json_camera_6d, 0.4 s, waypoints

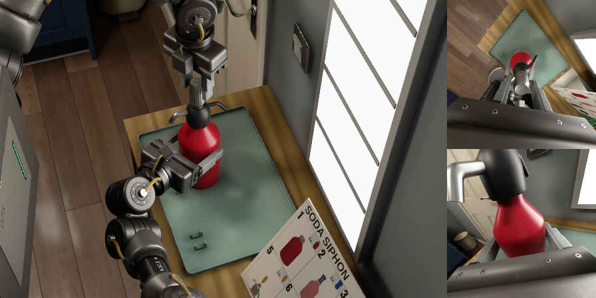R -49 -13 1526, 60 -49 63, 79 50 -37, 83. L -50 -116 1387, 0 60 80, 77 51 -38, 40. Camera 2100, 0 -60 -80
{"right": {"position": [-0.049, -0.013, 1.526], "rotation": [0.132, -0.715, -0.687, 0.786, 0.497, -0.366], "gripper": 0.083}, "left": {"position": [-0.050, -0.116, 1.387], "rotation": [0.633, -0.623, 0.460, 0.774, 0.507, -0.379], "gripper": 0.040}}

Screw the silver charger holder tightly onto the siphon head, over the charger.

{"right": {"position": [-0.049, -0.014, 1.526], "rotation": [0.125, -0.716, -0.686, 0.785, 0.494, -0.373], "gripper": 0.076}, "left": {"position": [-0.050, -0.117, 1.386], "rotation": [-0.214, -0.786, 0.580, 0.977, -0.172, 0.127], "gripper": 0.040}}
